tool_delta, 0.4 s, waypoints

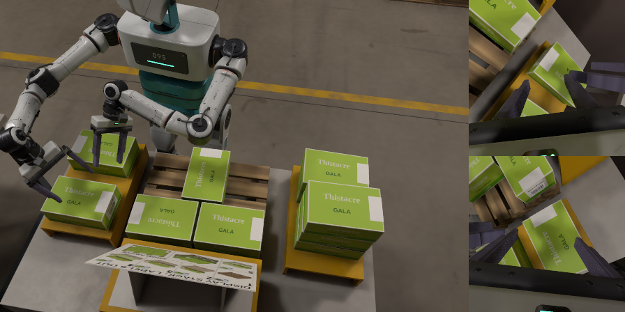R -529 1074 619, 37 93 -2, -69 26 -68, 127. L -431 1071 711, -22 82 -52, -69 -51 -51, 77. Base. Camera 2068, 1 82 57, 100 -1 0

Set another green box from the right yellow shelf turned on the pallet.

R487522479496508527489 L523521510499480521508
